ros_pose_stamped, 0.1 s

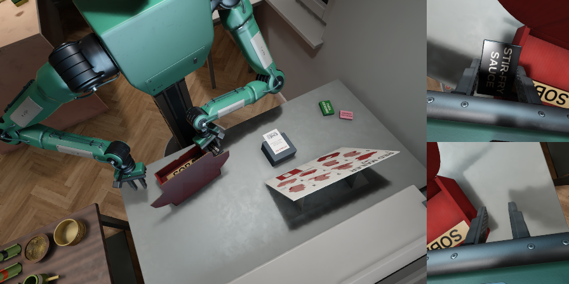R 254 -362 147, 32 -14 -94, -42 -91 -1, 31. L 298 -11 130, 25 5 -97, 16 -99 0, 50. Base. Camera 695 -182 1049, -41 19 -89, 58 81 -10
right_pose: {position: {x: 0.2544, y: -0.3620, z: 0.1466}, orientation: {x: 0.961, y: -0.213, z: 0.172, w: 0.035}}
right_gripper: {position: 0.0305}
left_pose: {position: {x: 0.2976, y: -0.0110, z: 0.1302}, orientation: {x: -0.988, y: -0.082, z: -0.130, w: 0.013}}
left_gripper: {position: 0.0502}
base: {forward: 0.0000, left: 0.0000, turn_left: 0.000}

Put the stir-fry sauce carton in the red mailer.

right_pose: {position: {x: 0.2543, y: -0.3619, z: 0.1464}, orientation: {x: 0.961, y: -0.213, z: 0.173, w: 0.035}}
left_pose: {position: {x: 0.3066, y: -0.0648, z: 0.1210}, orientation: {x: -0.991, y: -0.026, z: -0.129, w: 0.002}}
left_gripper: {position: 0.0488}
base: {forward: 0.0001, left: 0.0001, turn_left: 0.000}
